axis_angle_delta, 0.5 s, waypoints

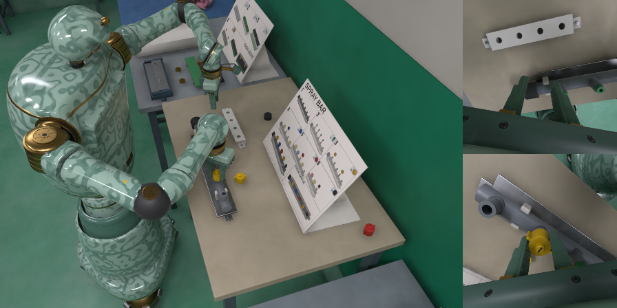R 484 -65 83, 0 0 -100, -95 30 0, 29. L 431 218 154, 0 0 -100, -1 -100 0, 36. Base. Camera 668 -858 1023, -12 68 -72, 99 14 -3

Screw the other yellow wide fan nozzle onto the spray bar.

right position: 0.1 -0.1 -0.1; rotation: -0.12 0.05 -0.99 0.7; gripper: 5.2
left position: 0.0 0.0 0.0; rotation: 0.76 0.61 -0.21 0.3
base: 0.0 0.0 0.0
